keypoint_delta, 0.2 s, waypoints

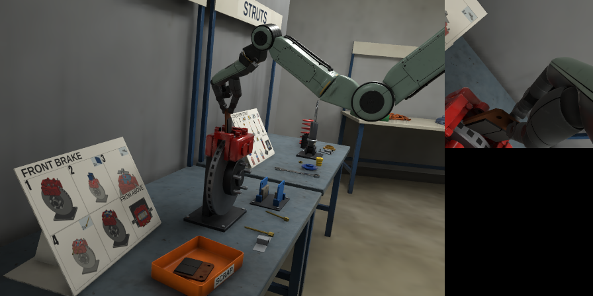R 28 143 1207, 13 94 31, -93 1 36, 0, tips 19 44 148, 24 62 150, 8 53 77, -13 51 68. Base. Camera 1241, 2 22 97, 100 -9 0

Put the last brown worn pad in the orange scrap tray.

R500474500504501498496501501t502516495i501485493m500501499r500501499 B500500500
